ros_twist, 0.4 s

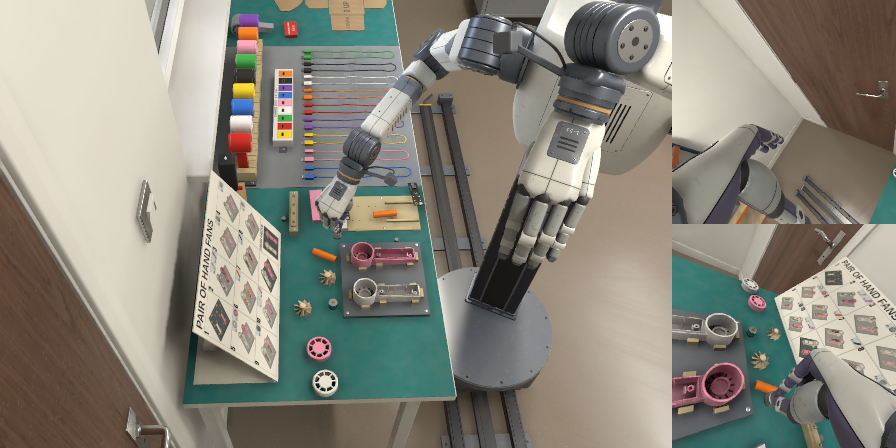R 257 -452 98, 1 0 -100, 97 -23 1, 0, tips 15 39 125, 17 53 126, 6 44 69, -10 41 60, -22 40 55. L 597 -68 758, 0 0 -100, -100 0 0, 96, tips 15 12 123, 21 -106 124, 4 -106 125, -13 -107 122, -28 -104 102. Base. Camera 1110 -102 1342, -55 -23 -80, -41 91 2

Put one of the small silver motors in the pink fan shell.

right_twist: {linear: {x: 0.025, y: 0.150, z: -0.004}, angular: {x: 0.00, y: 0.00, z: 0.00}}
right_gripper: {position: 0.000}
right_thumb: {thumb_x: 0.000, thumb_y: 0.000, thumb_z: 0.000}
right_index: {index_x: 0.000, index_y: 0.000, index_z: 0.000}
right_middle: {middle_x: 0.000, middle_y: 0.000, middle_z: 0.000}
right_ring: {ring_x: 0.000, ring_y: 0.000, ring_z: 0.000}
right_little: {little_x: 0.000, little_y: 0.000, little_z: 0.000}
left_twist: {linear: {x: 0.000, y: 0.000, z: 0.000}, angular: {x: 0.00, y: 0.00, z: 0.00}}
left_gripper: {position: 0.096}
left_thumb: {thumb_x: 0.000, thumb_y: 0.000, thumb_z: 0.000}
left_index: {index_x: 0.000, index_y: 0.000, index_z: 0.000}
left_middle: {middle_x: 0.000, middle_y: 0.000, middle_z: 0.000}
left_ring: {ring_x: 0.000, ring_y: 0.000, ring_z: 0.000}
left_little: {little_x: 0.000, little_y: 0.000, little_z: 0.000}
cmd_vel: {linear: {x: 0.000, y: 0.000}, angular: {z: 0.000}}
